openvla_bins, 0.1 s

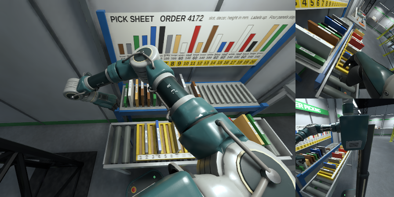R -198 41 625, 0 49 87, 100 -3 2, 14, tips 15 26 124, 15 68 125, 7 43 74, -10 40 66, -22 39 59. Base. Head -26 52. Camera 1576, 0 -61 -79

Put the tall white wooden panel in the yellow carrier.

134 113 136 125 128 128 37 128 128 128 128 128 128 128 128 128 128 128 128 128 128 128 128 128 128 128 128
